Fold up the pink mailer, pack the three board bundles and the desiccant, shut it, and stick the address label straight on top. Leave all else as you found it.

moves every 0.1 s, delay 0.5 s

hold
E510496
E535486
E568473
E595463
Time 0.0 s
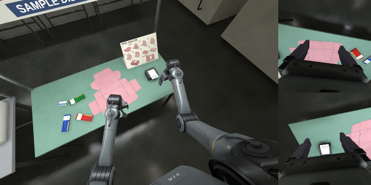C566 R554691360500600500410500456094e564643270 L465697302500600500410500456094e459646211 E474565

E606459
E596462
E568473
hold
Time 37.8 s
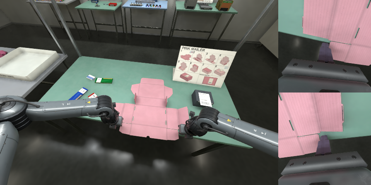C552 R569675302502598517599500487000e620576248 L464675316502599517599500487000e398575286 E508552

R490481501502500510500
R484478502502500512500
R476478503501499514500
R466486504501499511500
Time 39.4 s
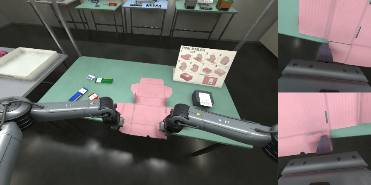C552 R540675306500599517599503487000e601577264 L465677316502598517599500487000e400577287 E508552

L512480497498500490500
L519478497498500487500
L528478496498500486500
L539488494499500490500
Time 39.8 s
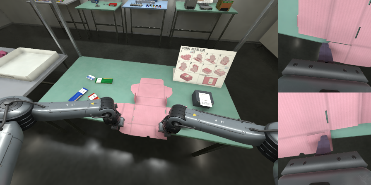C552 R540675306502598518599500487000e600578264 L466676316502598518599501487000e401575287 E508552

L545501493
L536511494500500502500
L526519495501500508500
L520521496502500510500
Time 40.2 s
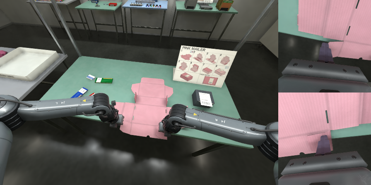C552 R541675306502598518599500487000e600577264 L469667316513598516599489487000e395572284 E508552

L514519496502500510500
L506518497501500509500
R502508497 L500515498500500506500
R505497498 L495498499500500503500e504493501
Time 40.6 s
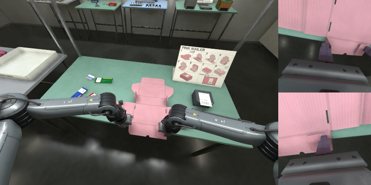C552 R540675306502598518599501487000e600578264 L484666314519597515598483487000e403574288 E508552

R511485498 L489483500
R525480498 L476480503
R534484497 L467485504
R524492497 L476492503
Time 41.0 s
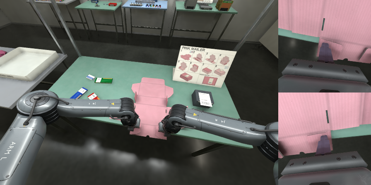C552 R540675306502598518599501487000e600578264 L491674313505598517599497487000e421577293 E508552

hold
hold
hold
R500500500
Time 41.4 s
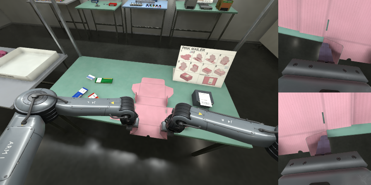C552 R546671305502598518599500487000e604575262 L486670313502598517599500487000e418574292 E508552

hold
hold
R500476496498516506500 L501492524498487494500
R496455491496532512516e514480488 L503484546495473488500e495500499
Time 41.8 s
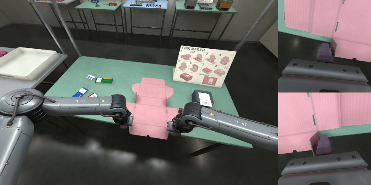C552 R552669304502598518599500487000e609573258 L480668314503598517599500487000e411572291 E508552

R483463486494539512500e503477497 L515485549492467485500e503504501
R469483480491542510533e489485508 L529491539490466485500e518510504
R460495476490544509500e483497514 L540498528487465485500e528516506
R457498476490545508540e482497514 L549501523486464485500e534519504
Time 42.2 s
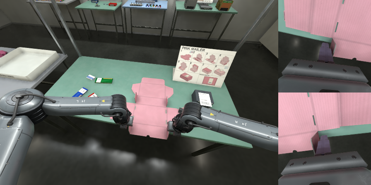C552 R552669304502598518599500487000e609573258 L480668314502598517599500487000e412572291 E508552

R457500476489545508531e482500513 L554502521486463485500e537520503
R458501477490544508530e486508511 L555501522486463485500
R461507480491540508500e489516509 L553502523486463484500
R466516483492533507500 L551504522486464485500
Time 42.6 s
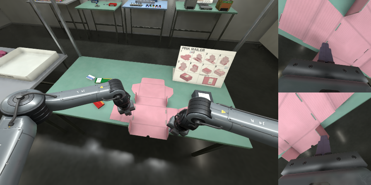C552 R545655298493599510576512437003e611566257 L487663333516598510593482533000e414574292 E508552

R480534490495520504500 L541512519489471488500
R493547496498508502500 L530521514493480491500
R499539499 L515524507497489495500
R500524501 L505522502
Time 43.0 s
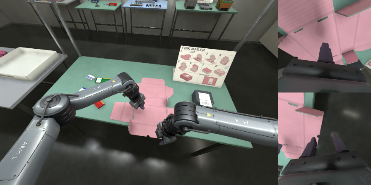C552 R526654288485599502519505402061e603566263 L509663343535594503555477581000e431582293 E508552

R500515503 L499517501
R501513503 L498512501
R501508505 L499510499500500500500
R501503508 L498513499
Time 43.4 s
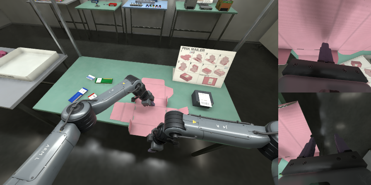C552 R516668283479598500486497401062e599579265 L528669350550586505511487599000e447591291 E508552

R502500509 L498514499
R502499508
R502495509503501499500
R502490508507501499500 L498514498500500502500
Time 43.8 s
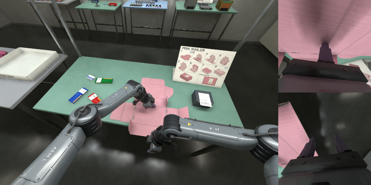C552 R516677284479598500486497401062e598584265 L529675351552585506508488599000e450595289 E508552

R502486507512501498500e504488500
R502486508517500497500
R503486512520500497500
R503485518522501498500
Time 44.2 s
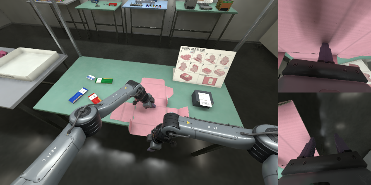C552 R516677286479598499486496401061e597584265 L529675351553585506508488599000e450595289 E508552

R504486524523501497500
R505489529522500497500
R506494537519500497500e500499500
R506498535515501498500e501500500
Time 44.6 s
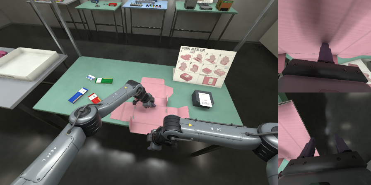C552 R517673288481597514486511402061e598581265 L529675352552585507507487599000e450595289 E508552

R502498510511501499500
R499498482507500499500
R496495466505500499500
R496492466
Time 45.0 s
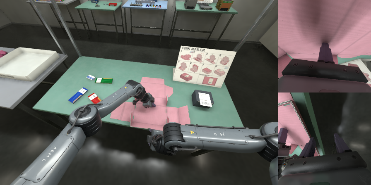C552 R518667296485589543487542410062e599579265 L529675352552585508507487599000e450595289 E508552

R498488489501500500500
R503488516501500500500e504488498
R505504529501500499500e508496497
R505522529499500500460e507506495
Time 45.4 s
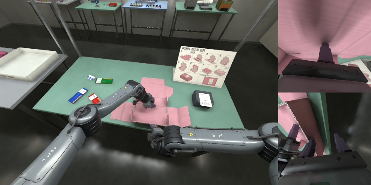C552 R519666301487581558488556418062e599580265 L529675352552585507507487599000e450595289 E508552

R506519522490500501460
R508505516480500503460
R508497513474500504500
R508496511473500504460
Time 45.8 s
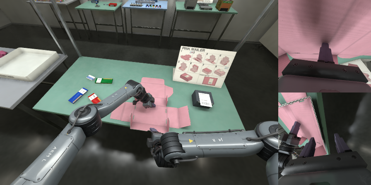C552 R518662297488579560488559420062e597579265 L529675352552585507507487599000e450595289 E508552

R509496513473500504460
R511499513475500503500
R510502507485500501500
hold
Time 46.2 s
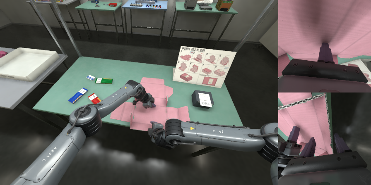C552 R521668308486587548487547413055e600579264 L529675352552585507507487599000e450595289 E508552

hold
R506506495499501499500
hold
hold
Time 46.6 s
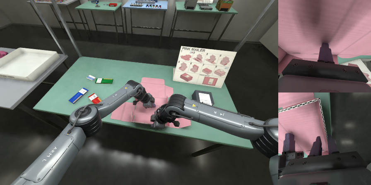C552 R523664314479597511486508401017e596575267 L529675352552585507507487599000e450595289 E508552

L496491494500500504540
L493469495501500506540
L490452502503499508540
L484452508504499510540
L476463513505499511540
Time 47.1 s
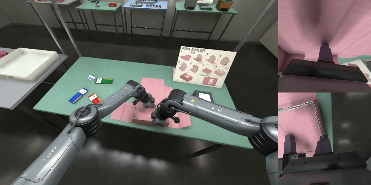C552 R523664315479597507486504401002e594575267 L529675352552585507507487599000e450595289 E508552

L466477518506499512540
L457488523507499513540
L453494526508499513540
L450498528508498513539
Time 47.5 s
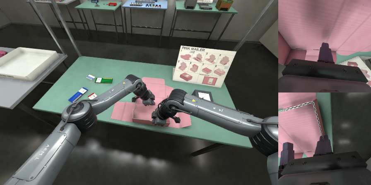C552 R524663315479598508486505401002e595575267 L526664352546589509507486599000e445589292 E508552

L453502526508498512500
L471518515505499508500e498502501
L490537503
L500546497
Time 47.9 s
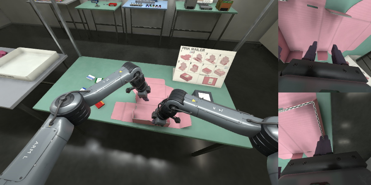C552 R524663315479598507486504401002e595575267 L512652360529594519509478597055e442579293 E508552

L500543496
L499526491
L499507485
L498494485498500500500
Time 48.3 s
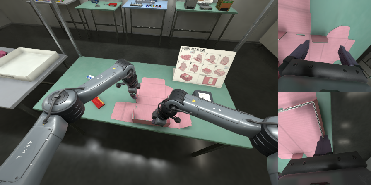C552 R524663315479598507486504401002e595575267 L493654370513595529511470595094e439577294 E508552

L498491484494501501500
L498488481491501501500
L498485478489501502500
L497484475488502502500
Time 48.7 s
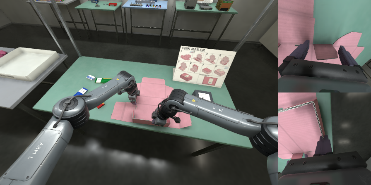C552 R524663315479598507486504401002e595575267 L493671368513595529511470595094e439585293 E508552

L496486472486502502490e508486501
L495489472486501502500e510483502
L496492474487501502480e511485501
L497498475490501502500e504489501
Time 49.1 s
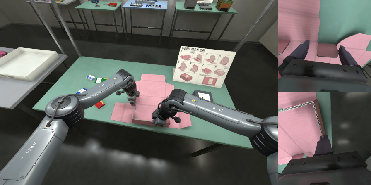C552 R524663314479598506487503401002e595575267 L492666363512596523512475596094e436583293 E508552

Re499501501 L496503476493501501500e493493501
L495508474495501501500e486495500
L495512473495501501478e487498500
L496514477495500501500e493501501
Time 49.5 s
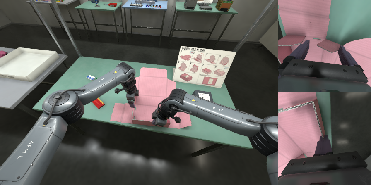C552 R524664314479598505488503401002e595575267 L491659354510599507514492599094e438576294 E508552

L497514484e499502501
L497514491496500502500e506501500
L498513496e509502501
hold
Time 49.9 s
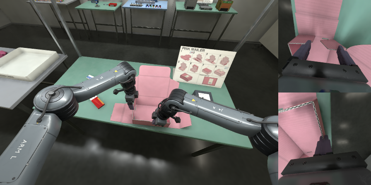C552 R524663314479598505488503401002e594574267 L490656346509600500515498599077e434571294 E508552

hold
hold
R503506498500501499540
R503505498500501499540
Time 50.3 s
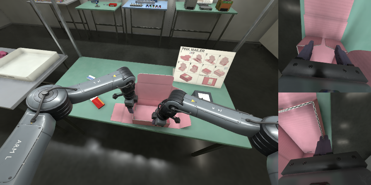C552 R524664315479598506487504401002e594574268 L489659340509600498515501599069e431571294 E508552

R503504498499501499540
R503500498499501499540
R504484498500500499540
R506465499502497498528
R522470498506487495500
R537485496509477491500e521477487
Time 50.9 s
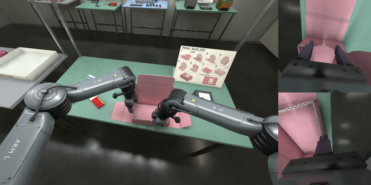C552 R524663315479598507487504401002e595574267 L489658340509600497516501599069e431569294 E508552

R547495495511471489500
R549498496513469489500
R550500498513470489500
R549499502512471489500
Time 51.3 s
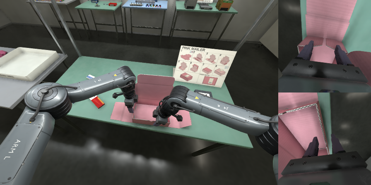C552 R526655315481598507488505401042e596570267 L489658340509600497516502599069e431569294 E508552

R548500507511473489500
R547501511510474490500e525495473
R547501515510475491500
R547501518510477491500
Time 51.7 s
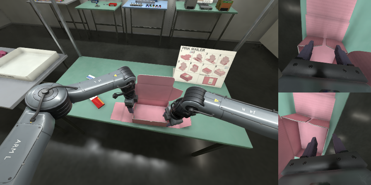C552 R544651313490598518530520407050e608562259 L489659340509600497516502599069e431569294 E508552

R547503521509478492500
R546503523509479492500
R546504523509479492500
R543506521508480492500e508505488
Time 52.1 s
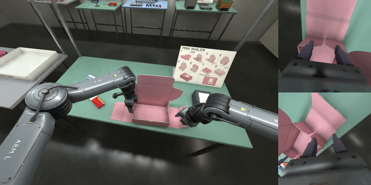C552 R565651316495595532568526432050e620560247 L489659340509600497516502599069e431569294 E508552

R533516516507485494500e503505496
R521525511505490496500e500511502
R509519505e500510501
R502507501e500503500
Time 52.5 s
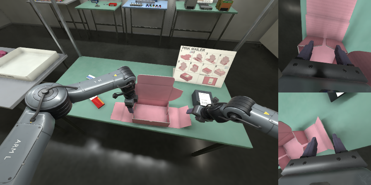C552 R586652325494590543590524462050e628562237 L489659340509600497516502599069e431569294 E508552

R500501499500500500500
hold
R499503499
R492515500500500504500
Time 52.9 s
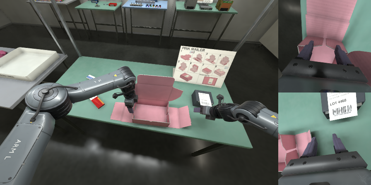C552 R601659333491586550597518486050e630566234 L489659340509600497515502599069e431569294 E508552

R483524501501500509500
R474509502503500519500
R468488503504500527516
R466483504503500525500
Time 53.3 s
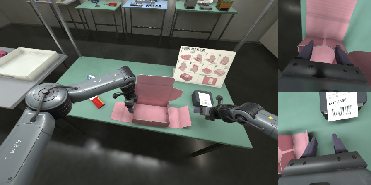C552 R601661333491586550598517487050e629567235 L489659340509600497515502599069e431569294 E508552

R463488504503500521526
R460493505503500519500
R460495504502499518500e496511505
R459495504502499514500
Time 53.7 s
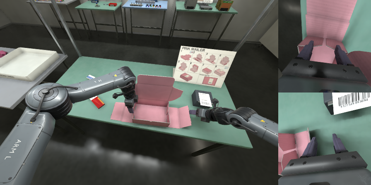C552 R594666334478583552594532488050e630572235 L489659340509600497516502599069e432569294 E508552

R460495504501500509500
R462493504
R464492504
R467493503500500496500
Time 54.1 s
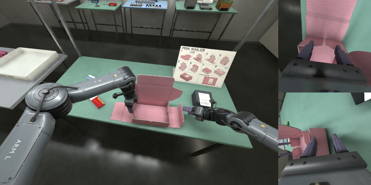C552 R578661336453568555578562490059e630577233 L489659340509600497515502599069e431569294 E508552

R472494503499500492496
R477495502499499490500e487488519
R484497501499500490500e488486517
R492499501499500493500e493492509
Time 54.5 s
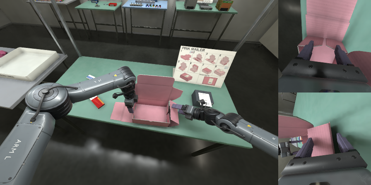C552 R561658338443560556567573491076e628580237 L489659340509600497515502599069e431569294 E508552

Re498498502
hold
hold
hold
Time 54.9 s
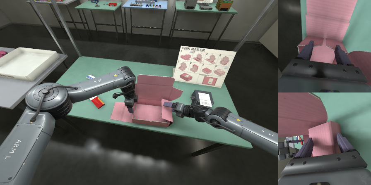C552 R548656340449565556574566491072e623578244 L489659340509600497515502599069e431569294 E508552

hold
R499503500499500494500
R499506501498500487492
R499509501498499483500
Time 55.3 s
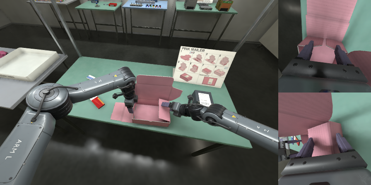C552 R546656340453569555578561490072e621576247 L489660340509600497515502599069e432570294 E508552

R500513500498500482486
R502515499498500482500
R503516499498500482479
R502516499498500486500e478495518
R501515499498500490493
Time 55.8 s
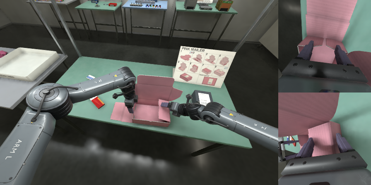C552 R546657340460574554584553489072e618574250 L489659340509600497515502599069e432570294 E508552

R503512499499500494500
R502511498499500497492
R504509498499500497500
R502508498499500496490
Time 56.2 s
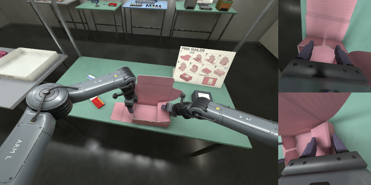C552 R547662340481584552595528488051e609571258 L489660340509600497515502599069e431570294 E508552

R504507498499500496492
R501506498499500496490
R503506498499500496490
R504506498499500496490
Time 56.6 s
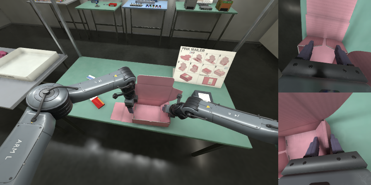C552 R549666340491586550598517488037e604570262 L489659340509600497515502599069e431570294 E508552

R505506498499500494485
R505505498499500492500
R502505498499500494500
R502506498499500496500
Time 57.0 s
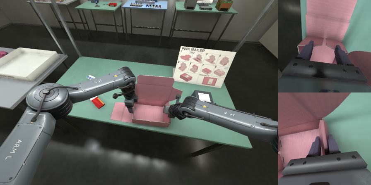C552 R550668340497587550599511488027e602570263 L489659340509600497515502599069e432570294 E508552

R502508498499500497500
R502510497
R502513497
R502516496499500499500
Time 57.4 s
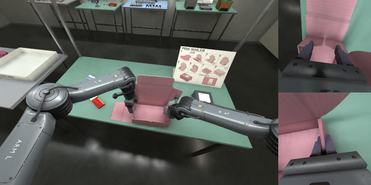C552 R551670340504587549599502488015e598570265 L489659340509600497515502599069e432570294 E508552

R503518495
R503520494
R503523493
R503524493
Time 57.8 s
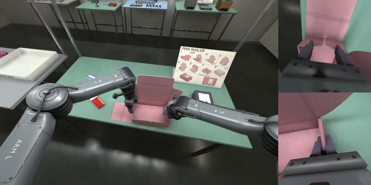C552 R552671340508587548599498488015e596570267 L489660340509600497515502599069e432570294 E508552

R503523493
R503522494
hold
hold
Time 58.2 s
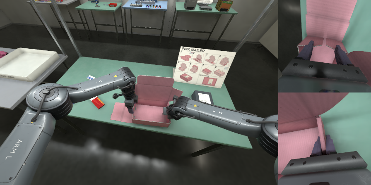C552 R552673339508588546599498487015e595572267 L489660340509600497515502599069e431570294 E508552

hold
hold
hold
hold
